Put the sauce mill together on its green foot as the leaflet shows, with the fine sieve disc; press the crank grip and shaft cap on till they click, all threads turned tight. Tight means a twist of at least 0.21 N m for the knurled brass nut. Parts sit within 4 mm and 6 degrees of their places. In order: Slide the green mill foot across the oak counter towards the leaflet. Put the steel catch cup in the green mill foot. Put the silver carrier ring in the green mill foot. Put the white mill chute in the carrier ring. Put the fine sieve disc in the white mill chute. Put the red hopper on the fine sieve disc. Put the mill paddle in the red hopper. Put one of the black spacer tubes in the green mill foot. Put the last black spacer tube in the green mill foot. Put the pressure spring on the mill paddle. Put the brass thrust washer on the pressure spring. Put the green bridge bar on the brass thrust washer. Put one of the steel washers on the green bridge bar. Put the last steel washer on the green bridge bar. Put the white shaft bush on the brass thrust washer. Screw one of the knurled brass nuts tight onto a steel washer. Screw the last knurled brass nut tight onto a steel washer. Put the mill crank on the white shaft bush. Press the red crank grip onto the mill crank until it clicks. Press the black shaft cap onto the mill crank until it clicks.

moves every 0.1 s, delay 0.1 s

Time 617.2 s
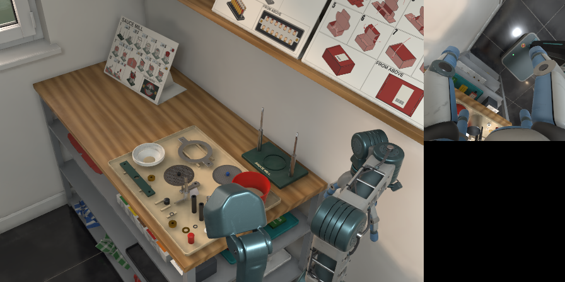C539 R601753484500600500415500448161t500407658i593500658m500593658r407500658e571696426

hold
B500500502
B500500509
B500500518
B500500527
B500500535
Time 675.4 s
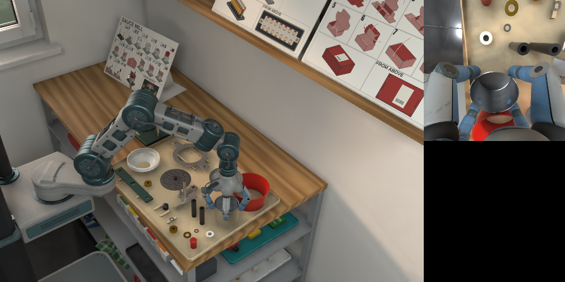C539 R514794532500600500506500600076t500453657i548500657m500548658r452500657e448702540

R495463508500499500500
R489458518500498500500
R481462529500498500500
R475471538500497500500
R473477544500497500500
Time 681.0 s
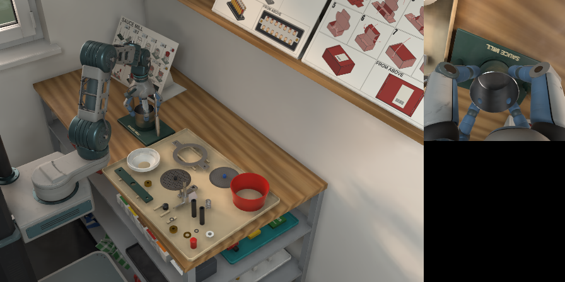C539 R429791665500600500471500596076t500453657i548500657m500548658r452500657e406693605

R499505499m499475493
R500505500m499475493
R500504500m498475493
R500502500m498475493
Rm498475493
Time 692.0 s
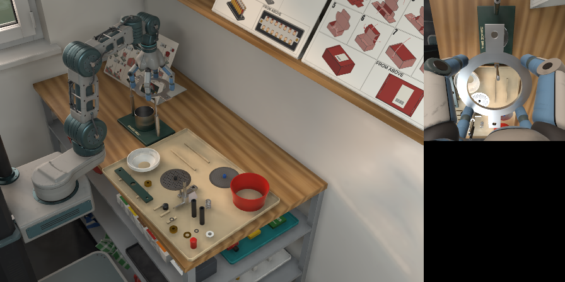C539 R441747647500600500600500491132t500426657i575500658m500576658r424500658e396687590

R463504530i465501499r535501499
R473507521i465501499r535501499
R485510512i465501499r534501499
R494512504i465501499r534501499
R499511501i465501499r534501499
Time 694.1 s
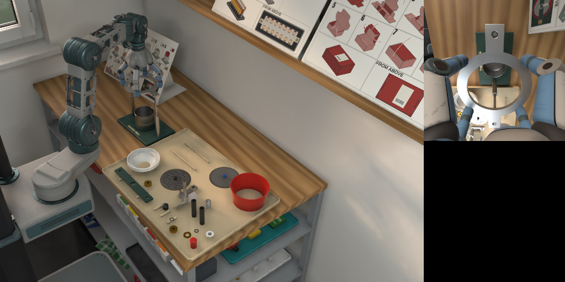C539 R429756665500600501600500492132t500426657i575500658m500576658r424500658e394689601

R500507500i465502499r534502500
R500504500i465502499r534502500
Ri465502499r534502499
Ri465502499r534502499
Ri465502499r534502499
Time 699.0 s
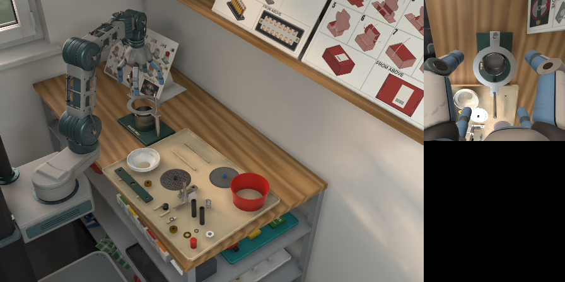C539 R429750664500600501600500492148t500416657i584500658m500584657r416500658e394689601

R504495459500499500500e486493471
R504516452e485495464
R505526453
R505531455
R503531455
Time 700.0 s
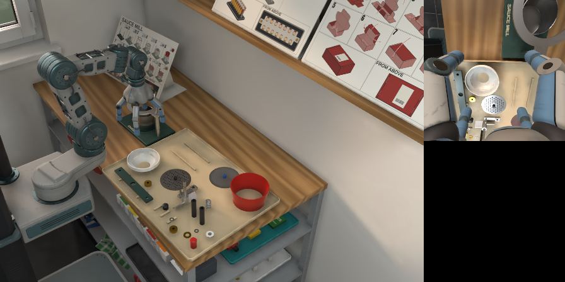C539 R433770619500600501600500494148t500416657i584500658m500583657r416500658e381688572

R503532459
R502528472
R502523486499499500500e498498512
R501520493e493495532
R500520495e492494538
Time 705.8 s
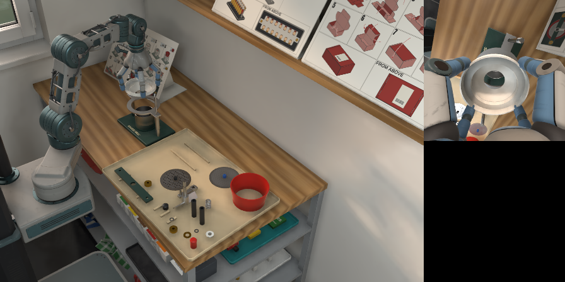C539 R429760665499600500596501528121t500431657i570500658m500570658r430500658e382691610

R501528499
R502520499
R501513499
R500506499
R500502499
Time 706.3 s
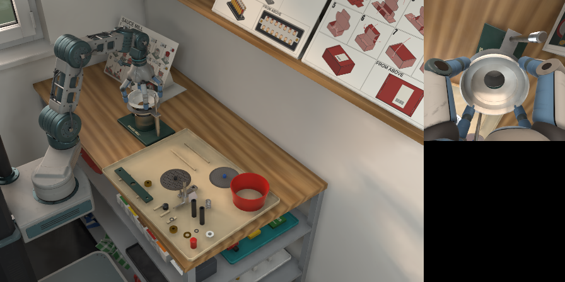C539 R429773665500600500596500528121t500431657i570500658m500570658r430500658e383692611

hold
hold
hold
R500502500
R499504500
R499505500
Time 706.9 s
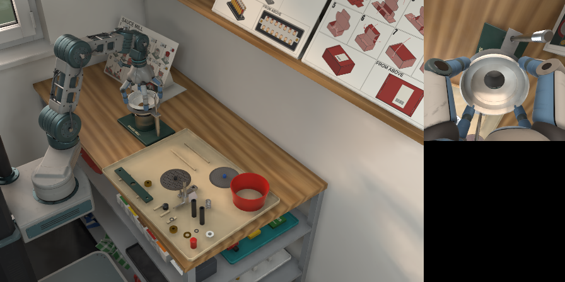C539 R429774665500600500596500528121t500431657i570500658m500570658r430500658e383692611

R500504500
R500504500
R500505500
R500505500
R500505500
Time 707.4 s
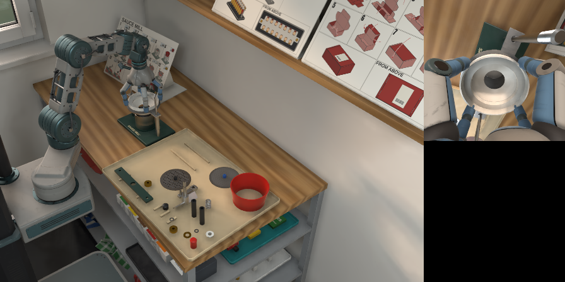C539 R429777665500600500596500528121t500431657i570500658m500570658r430500658e384692612

hold
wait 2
Rt500509500i487500500m500486500r513500500
Rt500499500i499500500m500499500r500500499
R500500499t500498500i502500500m500502500r498500500
Rt500496500i504500500m500504500r496500500
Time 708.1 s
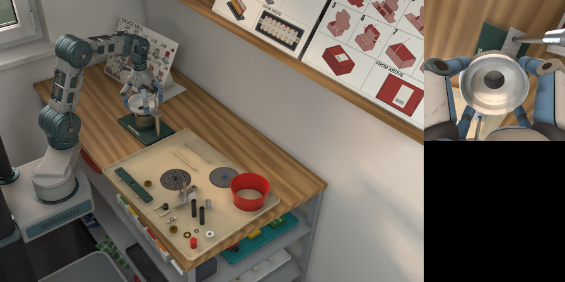C539 R429778665500600500596500528123t500429657i571500658m500571657r429500657e384692612

R500500500t500494500i506500500m500506500r494500500
Rt500494500i506500500m500506500r495500500
Rt500497500i503500500m500503500r498500500
hold
Rm500499500
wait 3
R500494500
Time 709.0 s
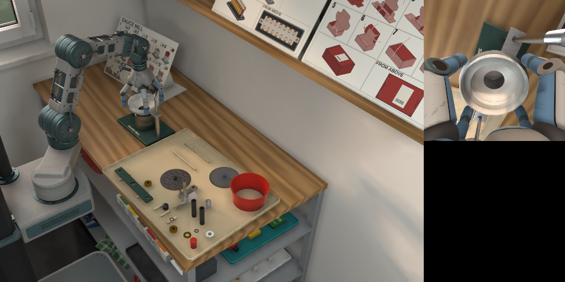C539 R429778665500600500596500528135t500423657i577500658m500577657r423500657e384692612

R500488500
R500486499
R500488499
R500492500
hold
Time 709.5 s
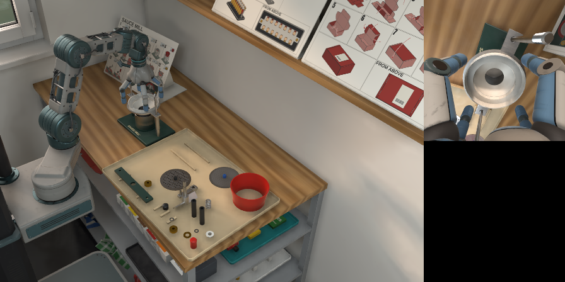C539 R429773665500600500596500528135t500423657i577500658m500577657r423500657e383691611

hold
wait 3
R501501499
Re498502502
hold
hold
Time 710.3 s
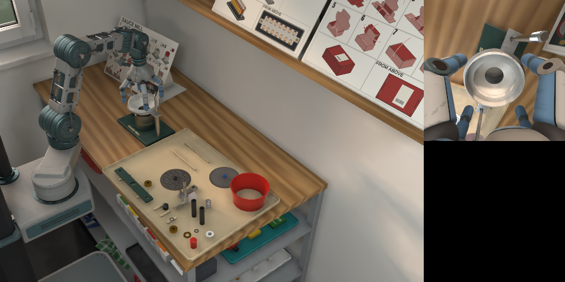C539 R430773665500600500596500528135t500423657i577500658m500577657r423500657e383692611

hold
hold
Rt500498501i508500499m500503501r493500499
Rt500492501i524500495m500508501r479500496
R500500500t500490501i539500487m500513500r466500490
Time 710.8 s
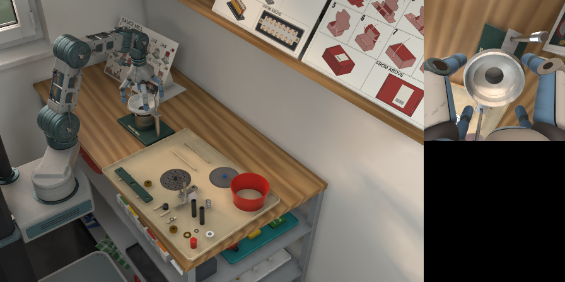C539 R429772665500600500596500528137t500422658i580500657m500578658r421500657e383692611

Rt500490500i538500483m500514499r459500482
Rt500491499i524500486m500510499
Ri512500490
R500500500i506500494
Rr498500498
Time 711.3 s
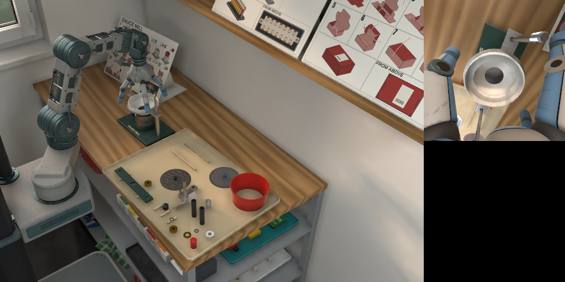C539 R429773665500600500596500528161t500407657i621500640m500593657r377500640e383692612

R500499500t500506500m500493500
R500492500t500513500m500487500
R501484500t500512500i501500500m500488500
R503475498500501501500t500512500m500489500
R506472494t500512500m500489500
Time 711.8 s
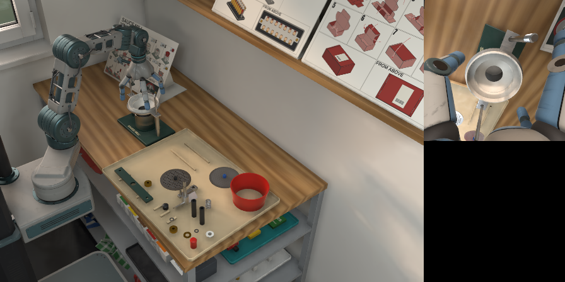C539 R429768665500600500596500528144t500419657i624500638m500582658r376500639e382692611

R514480486500503500500t500512500m500488500
R522493479500505500500t500512500m500489500
R527503475500506500500t500512500m500489500
R527509475500507500500t500512500m500489500
R526511476500507500500t500512500m500489500
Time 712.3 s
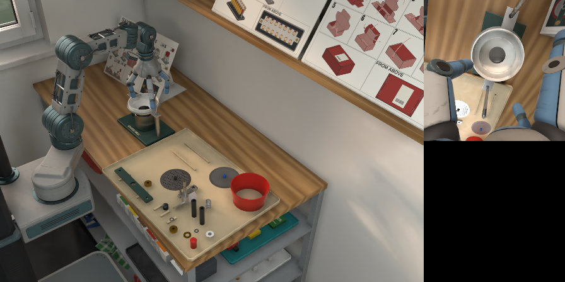C539 R439762656500600501598500521110t500438657i624500638m500566658r376500639e386690607

R526512476499506500500t500512500m500488500
R526512475499506500500t500512498m500488500
R526512475500506500500t500512489m500488500
R526512476500506500500t500512480m500488492
R526512476500506500500t500513474m500488483
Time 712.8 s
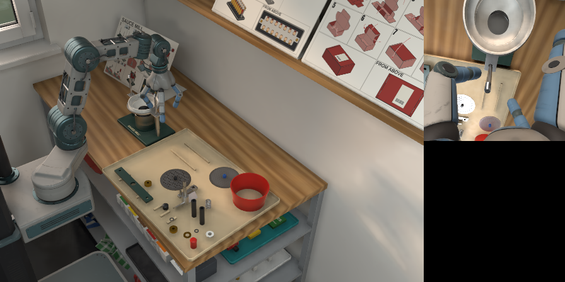C539 R453769643499600500600500510073t500457651i624500638m500550658r376500639e393691604

R526512476500506500500t500511480m500488476
R525512476500506500500t500510489m500488476
R525512476500506499500t500508496m500489483
R526512476500506499500m500489491
R526512476500506500500t500501499m500500499
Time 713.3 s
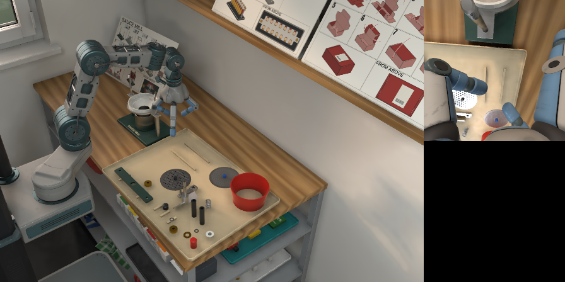C539 R467775630500600500600500498038t500474628i624500638m500531629r376500639e402692601

R526512476500506500500t500505497i497500503m500495495r502500502
R526512476500506500500t500501499i499500500m500498498r500500499e519508496
R526512476500506499500t500503499i497500502m500493496r502500502
R525512476500506499500t500503498i495500504m500492496r505500504
R526512475500507500500t500499501i501500499m500501501r499500499
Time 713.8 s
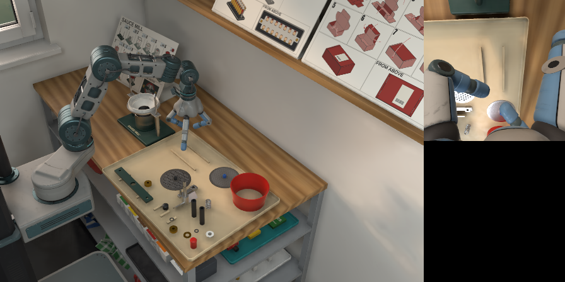C539 R480782617500600501599501487028t500477626i622500640m500524625r377500639e413696598

R526512475500506500500t500498502m500501503
R526512476500506499500t500497502m500503504
R525512477500506499500i502500498
R526512476500506500500
R526512476500506500500
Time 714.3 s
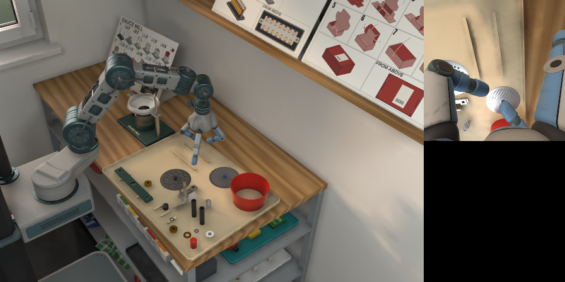C539 R494788604499600501597501476030t500476627i623500638m500525627r376500639e425700593

R526512476500506500500
R525512476500506499500
R525513476500506499500
R524513477500506499500
R523513479500505500500
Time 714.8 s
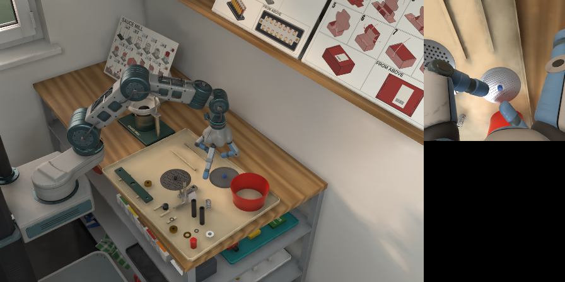C539 R508795591499600501594501465030t500476627i624500638m500525628r376500638e438707587

R517514485500504500500
R510515491
R503512496500501499500
R501509499
R500505500
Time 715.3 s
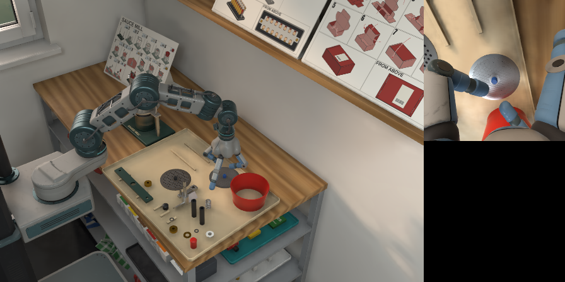C539 R514802586499600501592501460030t500476627i624500638m500525628r376500638e446713582

hold
hold
hold
hold
R500510500t500505500m500495500
R500519500
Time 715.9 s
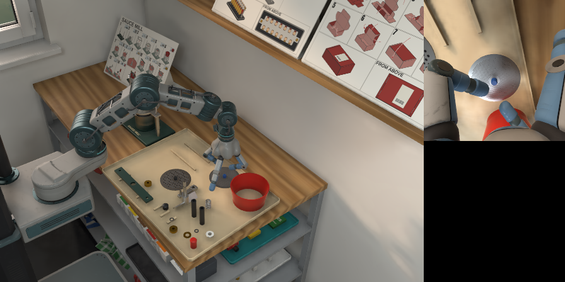C539 R514803586500600501592500460030t500476627i624500638m500525628r376500638e446713582

R499522500t500505500m500495500
R500520500t500501499i499500501m500498498
R500515500t500503498i496500504m500495497r504500504
R500510500t500501500i500500501m500499499r500500499
R500505500t500502499i497500503m500497498r503500502
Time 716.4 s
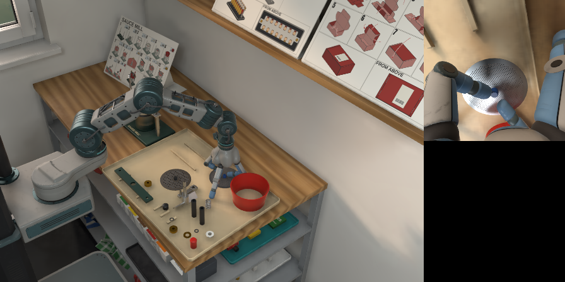C539 R514813586499600501592501460018t500482626i622500640m500518626r378500640e449717583

Rt500499502i502500498m500501502r499500499
Rt500499501r498500498
hold
Rt500505500m500496501r499500499
R500500500t500505500
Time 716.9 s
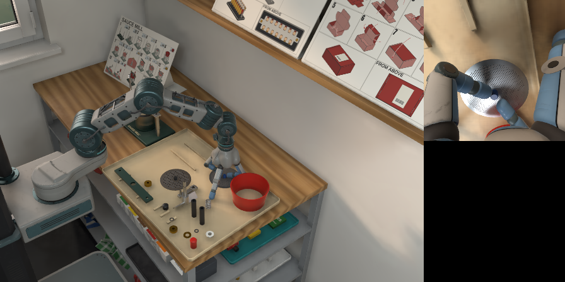C539 R514814586500600500592501460018t500481627i624500639m500518627r375500638e449718583

Rt500505500m500495500
Rt500505500m500495500r501500501
Rt500505500m500495500
Rt500501500m500497500
Rt500501497i499500501m500497496r503500502
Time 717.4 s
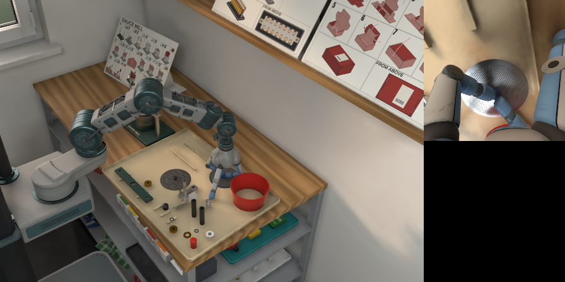C539 R514813586500600500592500460005t500488629i624500638m500513629r376500638e449717583

Rt500502496i498500502m500496495r505500504
Rt500504497i497500503m500495496r506500505
Rr503500503
Ri497500502r504500503
Ri497500502m500494495r505500504
Rt500504497i497500502r506500505
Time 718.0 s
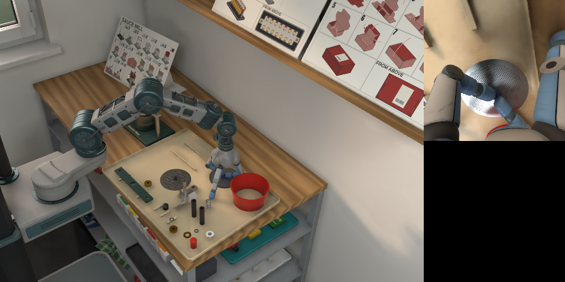C539 R514814586499600500592501460005t500488628i621500641m500512628r377500639e449718583

R500500500i493500505m500493494r504500504
R500496500e497502501
R500492500t500505496i495500504m500492493r507500505e496500501
R500489500t500506495i496500503m500491492r507500505
R500486500i496500503r507500505
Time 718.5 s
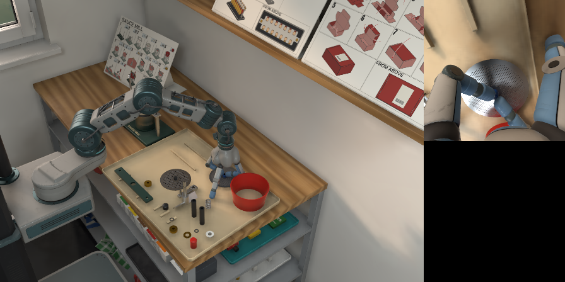C539 R514812586500600500592501460005t500488628i614500646m500512628r381500642e448718583

R500477500i495500503m500490491r505500504
R500466500
R500455500t500507494i496500503m500489490r505500504
R500448500i497500502r506500504
R496445504500499500500
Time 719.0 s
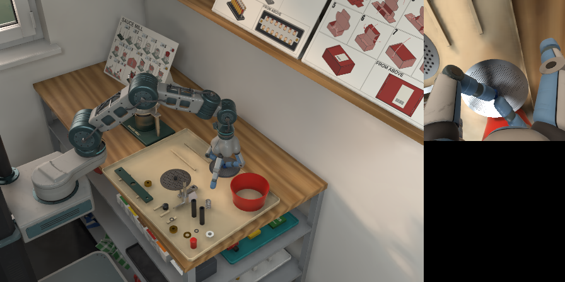C539 R514797586500600501592500460005t500488628i609500650m500512628r389500648e445712583

R490448509500498500500t500508493i497500502m500488489
R480455519500495501500
R471464527500493501500t500508492i496500502m500487487r503500502
R465474533499492501500
R462480535499491500500i496500502m500486486r503500502
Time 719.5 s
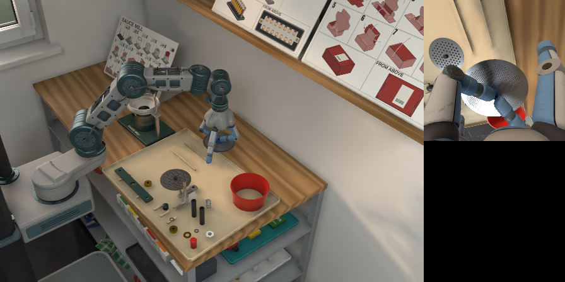C539 R506773593500600501594500467005t500489628i605500652m500513629r394500652e435702585

R461483537500491500500
R461483536500491501500t500509491i497500502m500485484
R461483536500491501500
R461484536500491501500i497500501r501500500
R461484536500491501500e469495514
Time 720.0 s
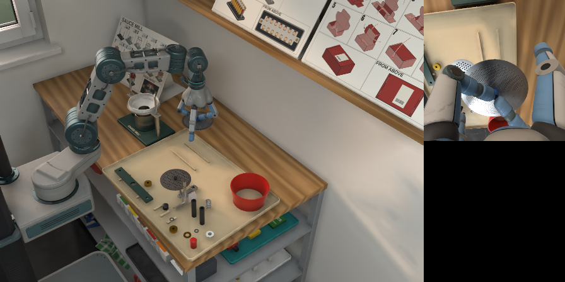C539 R486763612500600500598500483005t500489628i600500655m500512629r397500653e416694594

R462483536500490501500e471496513
R462483537500490500500i499500501r504500502
R462484536500491500500
R461484536500491501500
R461483536500491501500
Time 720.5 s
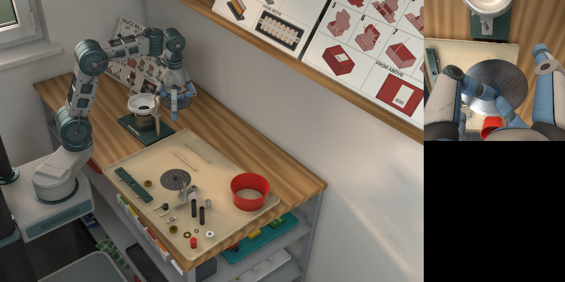C539 R465754631500600500600500500005t500489628i598500656m500512629r400500655e400691600

R461483536500491500500
R461484536500491500500
R462484536500491500500
R462486536500491500500
R462496535500491501500
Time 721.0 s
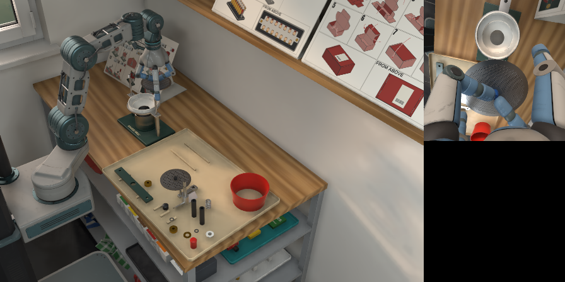C539 R445746651500600500599500516005t500489628i598500656m500512629r401500655e390690604

R465509533500491501500
R476529523500494500500e491501506
R487544512500497500500
R496550504
R499548501
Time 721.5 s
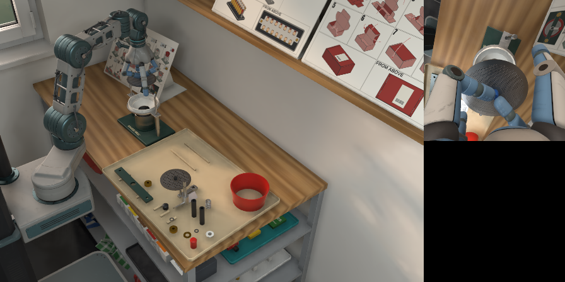C539 R430755665500600499596500528005t500489628i598500656m500513629r401500655e385690609

R500540499501500500500
R501530498
R500520499
R500513500
R500506500
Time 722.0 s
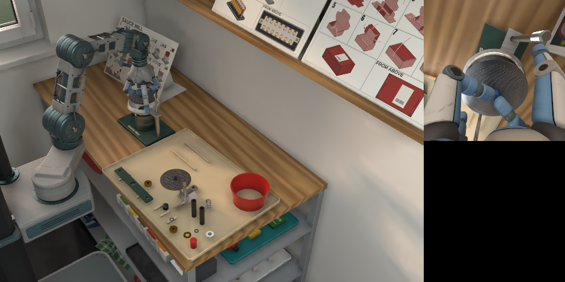C539 R429774665500600500596500529005t500489628i598500656m500513629r401500655e385691611

hold
hold
R500502499
R500505499
R500506499t500509492m500484483r502500500
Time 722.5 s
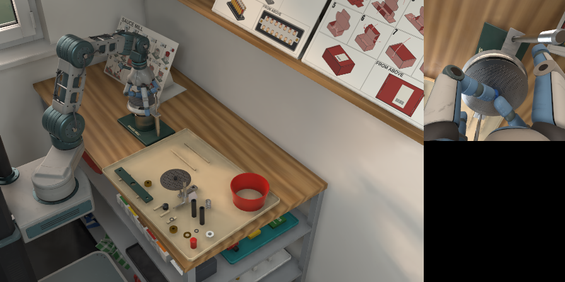C539 R429777665500600500596500529005t500489628i598500656m500513629r401500655e386692611

R500505499
R500505499
R500504500
R500504500
R500505500
